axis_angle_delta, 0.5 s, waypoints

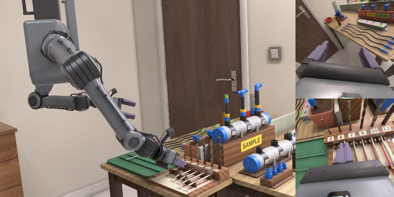R 471 -388 833, 72 40 -57, 48 -87 0, 2. L 375 181 957, 94 -1 -35, -19 -85 -49, 94. Base. Camera 143 -1583 1294, 18 97 -15, 98 -19 -7

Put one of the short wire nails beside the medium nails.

right position: 0.2 0.2 -1.3; rotation: -0.01 -0.10 0.99 0.7; gripper: 0.0
left position: 0.0 0.0 0.0
base: 0.0 0.0 0.0
